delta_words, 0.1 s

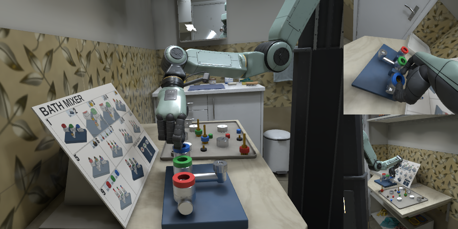R 5 239 625, 0 100 0, -16 0 -99, 17, tips 22 31 129, 23 81 130, 8 53 89, -13 48 80. Base. Camera 337, -2 23 97, 100 7 0

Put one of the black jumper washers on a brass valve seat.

R up 21 away 19 cw 4 open 1t500500500i500500500m500500500r500500500
